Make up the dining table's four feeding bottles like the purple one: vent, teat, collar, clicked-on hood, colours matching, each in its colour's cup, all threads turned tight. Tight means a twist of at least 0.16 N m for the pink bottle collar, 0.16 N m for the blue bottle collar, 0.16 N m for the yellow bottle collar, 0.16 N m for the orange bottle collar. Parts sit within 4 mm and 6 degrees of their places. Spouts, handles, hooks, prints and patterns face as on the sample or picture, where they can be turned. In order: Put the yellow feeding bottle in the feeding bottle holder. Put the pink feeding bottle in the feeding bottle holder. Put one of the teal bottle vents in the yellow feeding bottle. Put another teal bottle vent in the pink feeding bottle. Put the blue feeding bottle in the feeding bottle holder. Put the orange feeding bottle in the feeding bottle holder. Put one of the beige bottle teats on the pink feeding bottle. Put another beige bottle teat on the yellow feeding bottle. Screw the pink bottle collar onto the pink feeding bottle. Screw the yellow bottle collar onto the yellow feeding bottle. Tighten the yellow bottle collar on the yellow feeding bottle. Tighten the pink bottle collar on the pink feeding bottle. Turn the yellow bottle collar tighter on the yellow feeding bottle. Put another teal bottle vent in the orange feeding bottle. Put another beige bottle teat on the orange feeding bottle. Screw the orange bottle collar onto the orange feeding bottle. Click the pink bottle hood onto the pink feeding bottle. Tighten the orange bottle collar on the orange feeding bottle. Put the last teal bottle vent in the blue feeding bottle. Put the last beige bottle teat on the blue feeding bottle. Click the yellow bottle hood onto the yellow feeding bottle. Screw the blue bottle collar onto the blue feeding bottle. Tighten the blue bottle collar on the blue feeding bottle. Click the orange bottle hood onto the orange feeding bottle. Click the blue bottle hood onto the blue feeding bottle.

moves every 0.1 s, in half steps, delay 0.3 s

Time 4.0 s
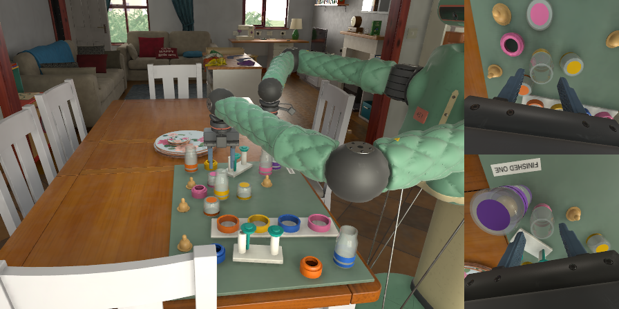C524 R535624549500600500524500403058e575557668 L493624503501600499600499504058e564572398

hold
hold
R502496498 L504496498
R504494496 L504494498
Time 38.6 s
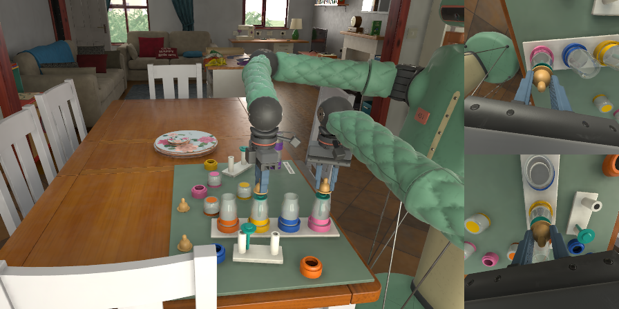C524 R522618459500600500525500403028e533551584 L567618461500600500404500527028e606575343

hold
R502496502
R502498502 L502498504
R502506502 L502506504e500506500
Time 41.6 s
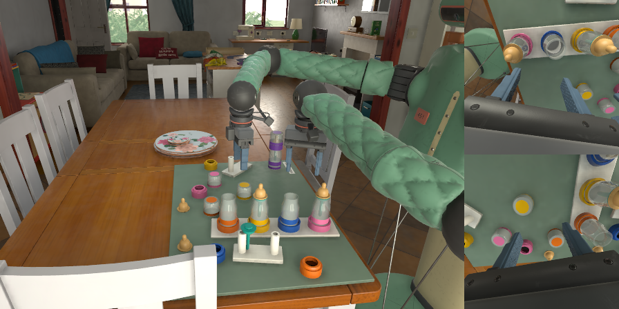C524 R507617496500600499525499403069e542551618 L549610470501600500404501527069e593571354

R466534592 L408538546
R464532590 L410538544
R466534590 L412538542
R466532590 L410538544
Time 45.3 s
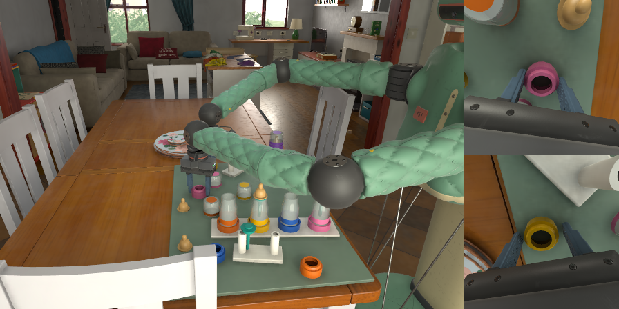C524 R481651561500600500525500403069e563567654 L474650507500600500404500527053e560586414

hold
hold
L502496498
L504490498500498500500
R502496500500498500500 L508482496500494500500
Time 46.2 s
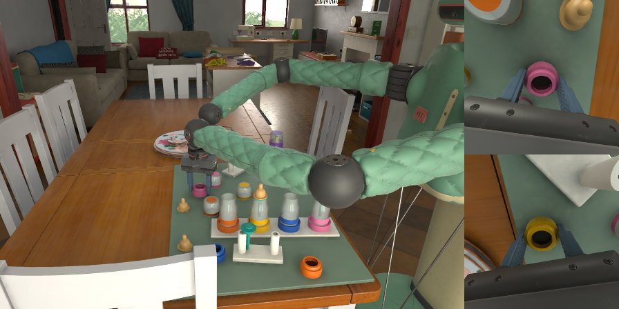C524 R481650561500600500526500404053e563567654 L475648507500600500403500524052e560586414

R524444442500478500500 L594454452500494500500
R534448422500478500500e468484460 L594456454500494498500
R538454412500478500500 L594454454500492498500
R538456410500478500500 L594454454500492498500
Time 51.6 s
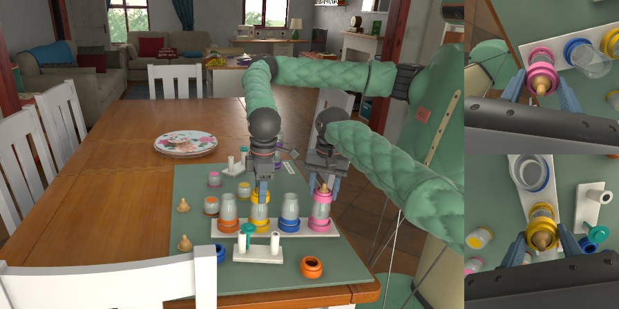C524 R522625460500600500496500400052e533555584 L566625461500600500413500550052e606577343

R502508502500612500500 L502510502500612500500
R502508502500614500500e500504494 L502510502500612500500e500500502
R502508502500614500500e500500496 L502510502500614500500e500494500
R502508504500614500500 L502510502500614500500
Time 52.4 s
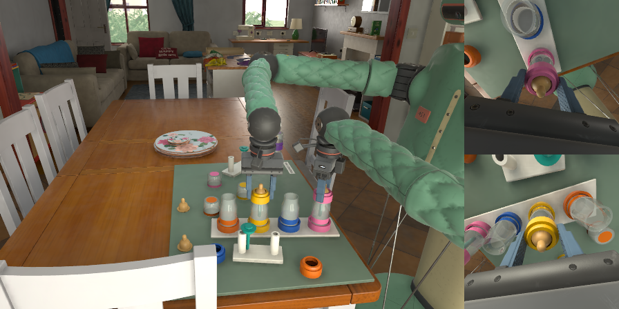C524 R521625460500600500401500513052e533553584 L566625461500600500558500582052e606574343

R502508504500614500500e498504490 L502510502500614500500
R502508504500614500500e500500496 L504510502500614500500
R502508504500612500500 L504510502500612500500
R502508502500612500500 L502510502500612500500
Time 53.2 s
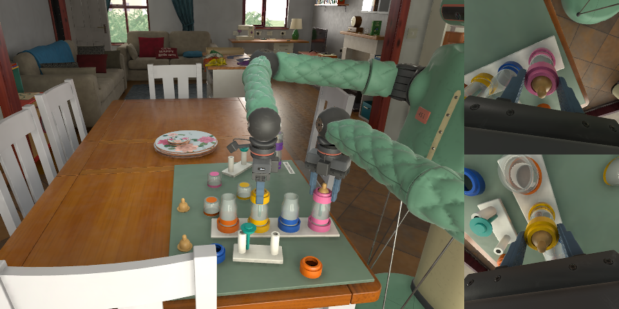C524 R521626460500600500511500599052e533551584 L566625461499600500583501444052e606572342

R502508502500604498500e498504490 L502510502498612500500
R502508502500566498500e498506490 L502510502500612500500
R502508502498526500500e498510494 L502510502500614500500
Re498514496 L502510502500614500500
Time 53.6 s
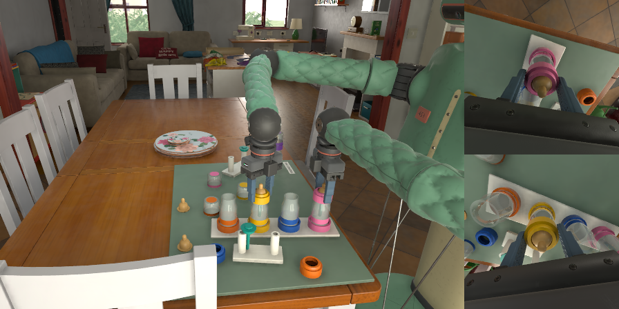C524 R521626460499600500581501559052e533549584 L566626461500600500514500401052e606570342

L502510502498604500500
L502508502500566500500
L502508502500526500500
hold
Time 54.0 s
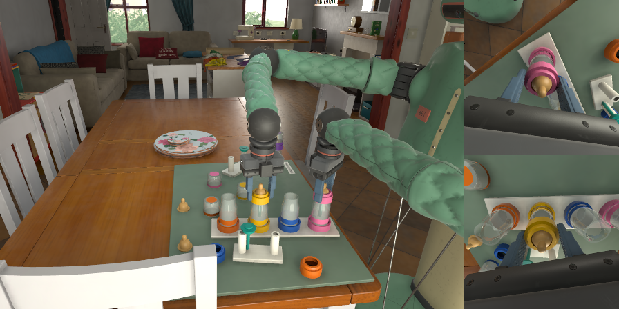C524 R521626460500600500597500523052e533548583 L566626461500600500429500430052e606568342

hold
L502502502500500500514
L502498502
L502496502
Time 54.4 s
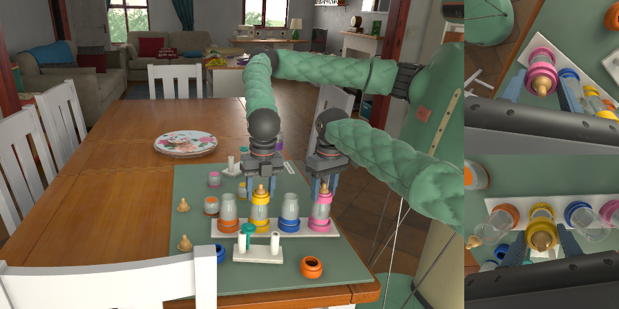C524 R521626460500600500597500523052e533548583 L566626461500600500412500453052e606568342

R502508502500500500514 L502496502498492500500
R504502504 L502494504498454500500
R504496504 L502494504500414500500
R502488502 L504494504500396502500e500508500
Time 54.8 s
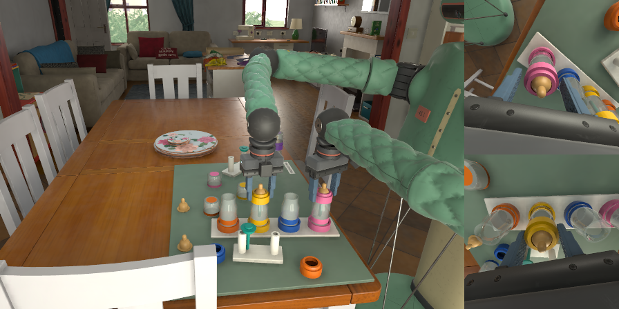C524 R521626460500600500597500523052e533548583 L566626461500600500412500453066e606568342

R502492502498492500500 L504494502500388502500
R502494502500454500500 L502494502500388500500e500506500
R502496502500414500500 L502496502500390500500
R502496502500394500500 L502496502500388500500e498504502
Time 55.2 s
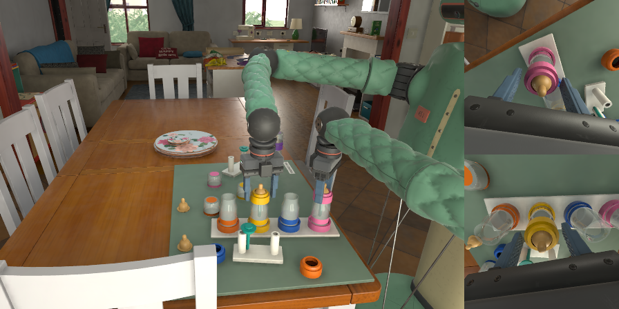C524 R521626460500600500597500524066e533548584 L566625461500600500457500410066e606569343

R502496504500390500500e498518494 L502496504500388500500
R502492502498388500500 L500494504500390500500
R502492500498390500500 L500492502500392500500
R502498502500388502500e498516492 L502498502500388500500
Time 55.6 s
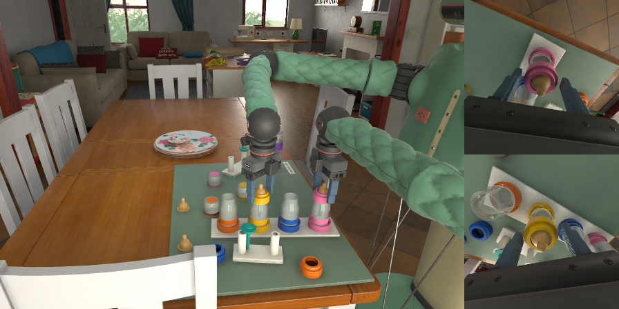C524 R522626460500600501564499576066e533550584 L567625461500600500538500407066e606569343

R500494502500388502500 L502496502500388500500
R502494502500388500500 L502496502500388502500
R502496502500392500500e498512494 L502494502500390502500e500502500
R502496502500390500500 L502494502500390500500
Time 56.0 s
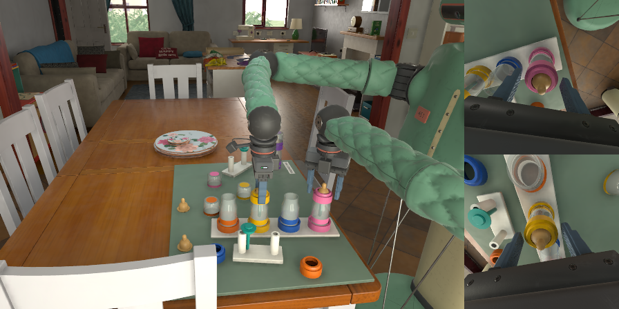C524 R521624460500600500487500599066e533551584 L566624461500600500594500465066e605570343

R502494502500388500500 L502494502500388500500
R502494502500386500500 L502496502500388500500
R502494502500390500500 L502494502500390500500e498504504
R502496502500392500500 L502494502500390500500
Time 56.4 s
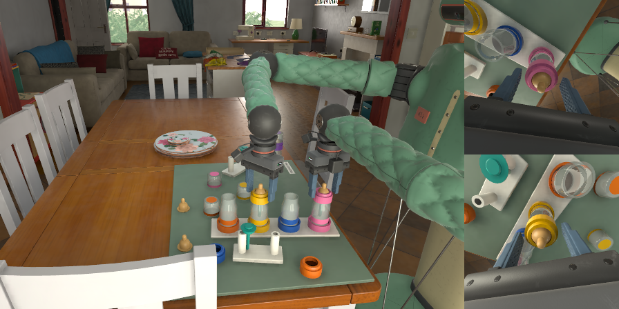C524 R522624460500600500418500558066e533552585 L567623461500600500590500545066e606570343

R502494502500390500500e498512492 L502494504500390500500
R502494502500390500500 L502496504500390500500
R500494502500390500500 L500496502500390500500
R502496502500388500500e498512494 L502496502500388500500e498504502
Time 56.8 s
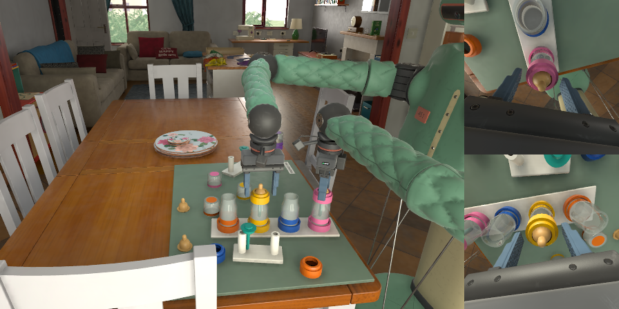C524 R522623460500600500402500480066e533554585 L567622461500600500528500596066e606571342

R502494502500388500500 L502494502500396500500
R502494502500390500500 L502494502500436500500
R502494502500390500500 L502498502500478500500
R502494502500388500500e498510492 L502498504498496500500
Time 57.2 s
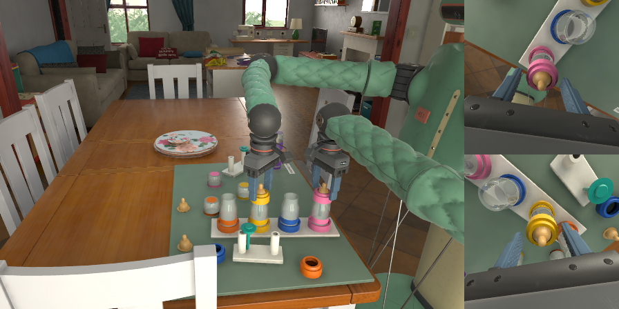C524 R521623460500600500440500420066e533554585 L566622461500600500457500590066e606572343

R502496502500398500500
R502496504500434500500
hold
hold
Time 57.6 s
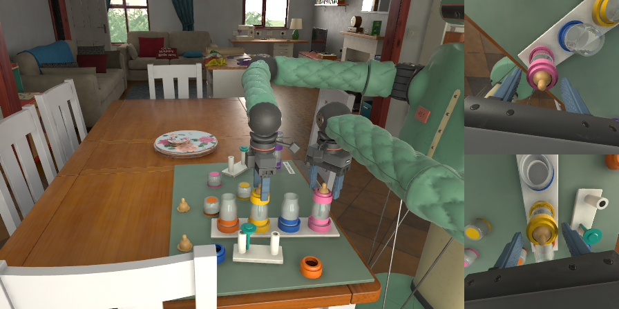C524 R522622460500600500527500404066e533555585 L567622461500600500433500574066e606572343

hold
R500496500500500500469
L500498502
hold
L502498502500500500469
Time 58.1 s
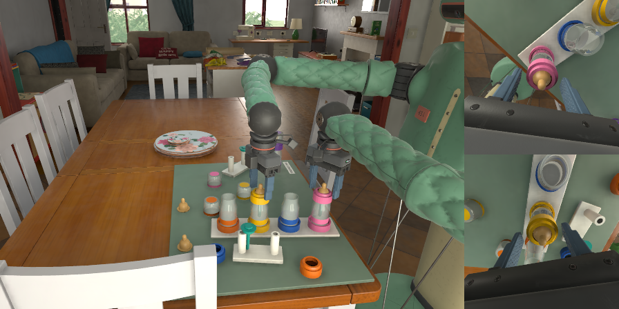C524 R522622460500600500546500411066e533556585 L567622461500600500433500575066e605571343

hold
R502498500 L500496502
R502504500500500500491
R502508502498508500500
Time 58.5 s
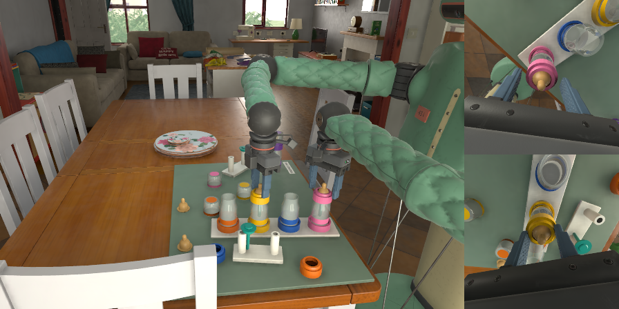C524 R521622460500600500546500411043e533556585 L566622461500600500433500575066e605571343

R502512502498546500500
R502514502498586498500e500508496
R502514502500606498500e498508492 L500504502
R502516502500610500500e498516492 L500508502502508500500
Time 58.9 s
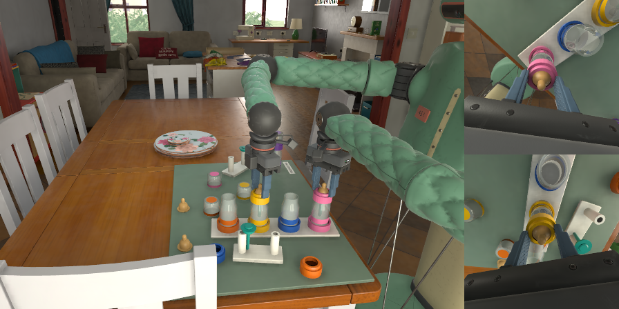C524 R521622460500600500544500410043e533556585 L566622461500600500433500575044e605571343

R502518502500612500500e498514492 L500510502500546500500
R502518502500614500500e500512496 L502512504500586500500
R500520502500612500500 L502514502500606500500e500510502
R500522502500614500500 L502514502500614500500e502506498
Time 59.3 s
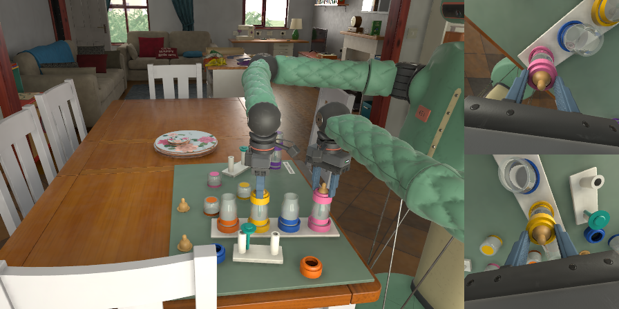C524 R521622459500600500475500403043e533555584 L566622461500600500435500576044e606571343

R502522502500610500500 L502516502500610500500e502502498
R502524504500612500500 L502518502500612500500e500510502
R502524504498614500500 L502518502500614498500e500508500
R502526504498614500500 L500520502500614498500e500510500
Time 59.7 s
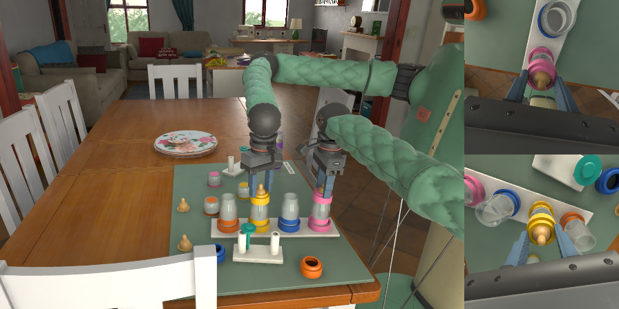C524 R521622459500600500417500445043e533553584 L566622461500600500490500600044e606571343

R502528502500612500500 L502522502500612500500e500508502
R502530502500612498500 L502524502500612500500
R502532502500614498500 L502526502500614500500
R502532504500612498500 L502526502500612498500
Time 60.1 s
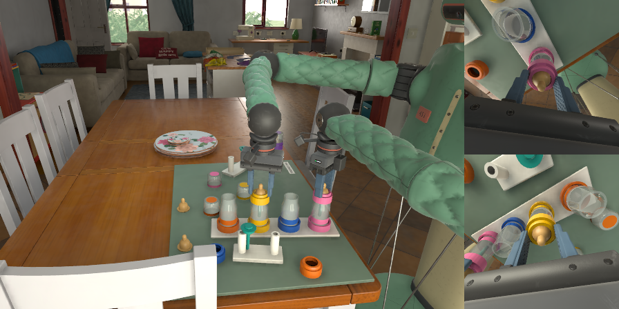C524 R521622460500600500403500524043e533552584 L566622461500600500567500574044e605570343

R502534504500610500500 L502528502500610498500e500510500
R502536502500614500500 L502530502500614500500e500510502
R502536502500616500500 L502532502500614500500e500508500
R502536504498614498500 L502534502500612500500
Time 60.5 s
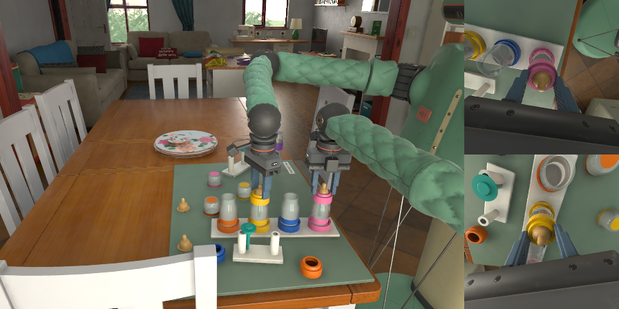C524 R521623459500600500461500592043e533551584 L566622461500600500600500492044e605570343

R500536504498612500500 L502534502500612498500
R500536504500616500500 L502536502500612498500
R500536504500616498500 L502536502500612500500e502514498
R500536504498610500500 L504536502500614500500e500508500
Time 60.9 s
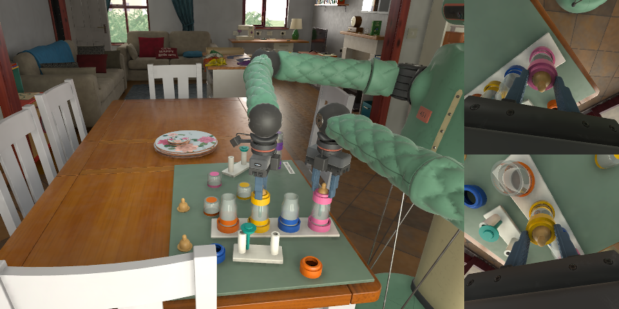C524 R522623459500600500540500592043e533551583 L566623461500600500561500421044e605568343

R500536504500578500500 L504536502500616500500e500514502
R502536504500540498500 L502536502500616500500e500516502
R502536502500520498500 L502536502500618498500e500516500
R502536504 L504538502500610500500e500516502
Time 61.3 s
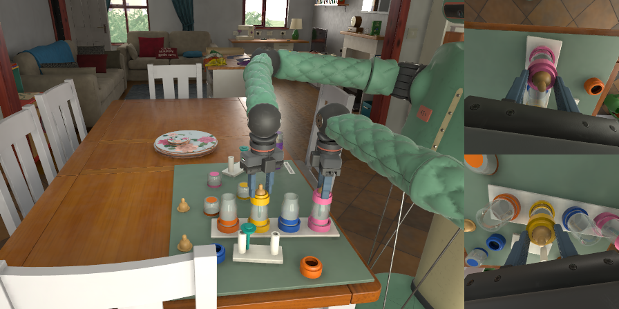C524 R521623459500600500594500534043e533549583 L566623461500600500484500401044e605566343

L504538502500580500500e500516500
L504538502500544500500
L504538502500520498500
R502536504500502500500
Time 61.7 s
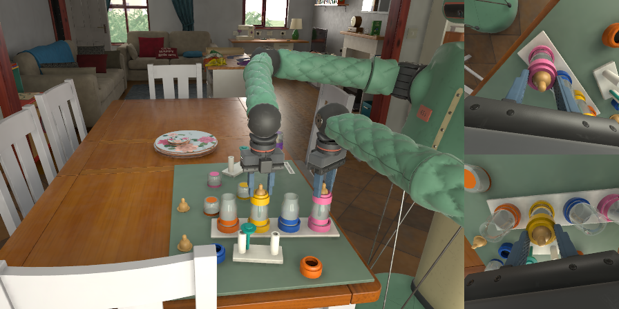C524 R521623459500600500598500517043e533549583 L566623461500600500419499442044e605565343

hold
L504536502500506500500
R500534504500500500523 L504534502500504500525
R500518504 L504518502
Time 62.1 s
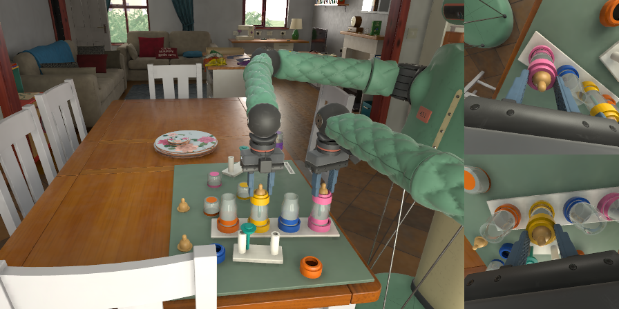C524 R521623459500600500599500516043e533549583 L566623461500600500410500457044e605565343

R502500504 L504500502
R502498504 L502486502
R506496504498494502500 L506480504500500502500
R510496506498454502500 L510484504500488500500
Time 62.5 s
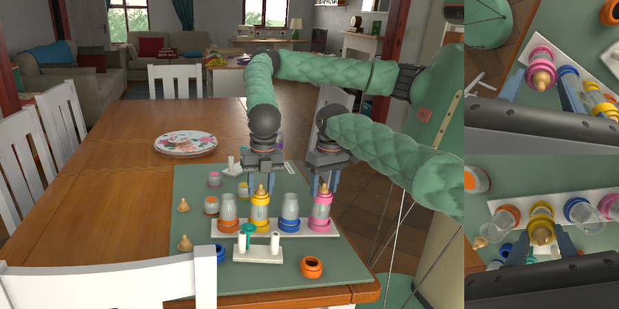C524 R521623459500600500599500516054e533549583 L566624461500600500409500459069e605566343

R508496504500412502500 L506480504500474500500
R502498502500394502500e498512494 L502460498500468500500
R500502502500392500500 L502444492500466500500
R500500502500390500500 L506442474500466500500e526468482
